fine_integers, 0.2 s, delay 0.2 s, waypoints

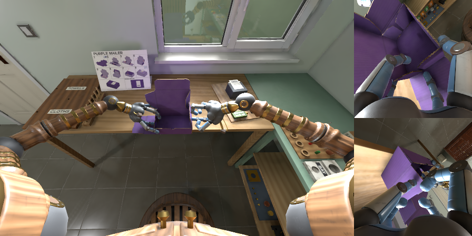R 577 -101 953, 16 75 -64, 10 64 76, 13, tips 0 2 177, 34 0 132, 0 34 132, -34 0 132. L 630 130 885, 7 -80 -59, -100 -6 -4, 164, tips 0 95 181, 20 0 179, -2 -89 182, -57 2 180. Base. Head 0 52. Camera 109 -2 1562, 61 0 -79, 0 -100 0
57735,-10088,95303,2423,27486,12752,1262,0,226,17731,3406,39,13238,-4,3448,13183,-3440,11,13190,62965,13000,88501,17055,-16437,9020,16444,0,9498,18118,2000,-26,17919,-242,-8905,18185,-5742,163,18010,0,0,0,-14,9066

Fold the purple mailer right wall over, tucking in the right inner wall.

57677,-5733,89247,1201,30831,4806,1321,0,91,17790,3414,41,13229,8,3472,13251,-3439,13,13184,62923,12778,87919,16775,-16454,9265,14915,0,9287,18180,2024,-27,17906,-12,-7991,18287,-7557,-1318,17982,32,6,-3,-31,9073
